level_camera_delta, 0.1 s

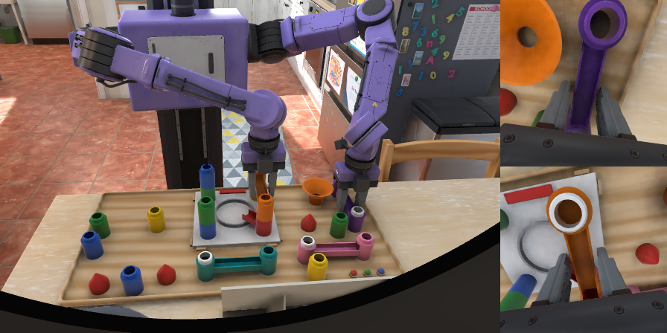R 37 519 679, 0 100 0, 100 0 10, 36. L 262 576 694, 0 100 0, 100 0 9, 36. Base. Camera 1349, 1 55 83, 100 -2 0

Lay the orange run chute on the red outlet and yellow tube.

R500501500500500500502 L500500500499500501464 B500500500
